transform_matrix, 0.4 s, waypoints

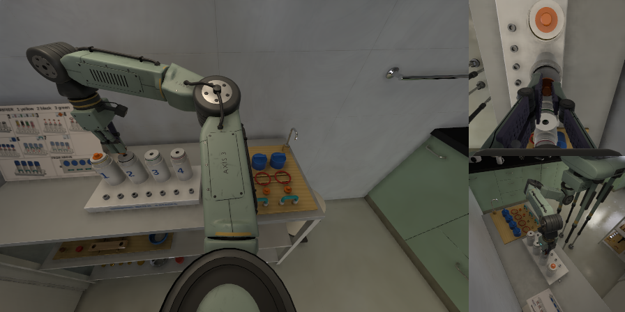R 659 342 205, 0 0 -100, 100 0 0, 12. Base. Head -5 45. Camera 237 -7 548, 71 -6 -71, -9 -100 0
matrix: -0.001 1.000 -0.001 0.659 1.000 0.001 0.000 0.342 0.000 -0.001 -1.000 0.205; gripper: 0.012
base: 0.000 0.000 0.000
head: -0.087 0.784

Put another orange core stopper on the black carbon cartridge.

matrix: -0.002 1.000 0.000 0.658 1.000 0.002 0.001 0.342 0.001 0.000 -1.000 0.186; gripper: 0.000
